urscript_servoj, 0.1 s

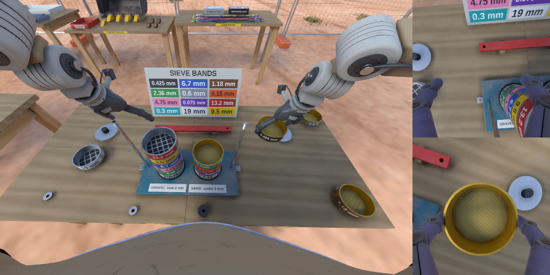R joints 116 36 -113 111 -67 1 -122, 441 -241 152, 26 6 -96, 28 -96 1, 101, tips 0 -60 146, 0 58 147. L joints 126 42 -112 126 -72 -2 -100, 424 263 211, 41 -2 -91, -4 -100 1, 120, tips 0 69 146, 0 -68 147. Torso joints 469. Base. Camera 98 1 545, 59 1 -80, 2 -100 0
servoj([2.0225, 0.6293, -1.9788, 1.9405, -1.1705, 0.0191, -2.1297]) # right
rq_move(51) # right
set_thumb([0.000, -0.060, 0.146]) # right
set_index([0.000, 0.058, 0.147]) # right
servoj([2.2053, 0.7299, -1.9491, 2.1910, -1.2609, -0.0353, -1.7467]) # left
rq_move(11) # left
set_thumb([0.000, 0.069, 0.146]) # left
set_index([0.000, -0.068, 0.147]) # left
set_torso([0.469])
set_base([0.000, 0.000, 0.0000])

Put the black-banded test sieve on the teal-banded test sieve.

servoj([2.0473, 0.4959, -1.9362, 1.9227, -1.1719, 0.0687, -2.0535]) # right
rq_move(81) # right
set_thumb([0.000, -0.041, 0.147]) # right
set_index([0.000, 0.028, 0.146]) # right
servoj([2.2334, 0.8324, -2.0497, 2.1975, -1.2660, -0.0718, -1.7386]) # left
rq_move(12) # left
set_base([0.000, 0.000, -0.0001])
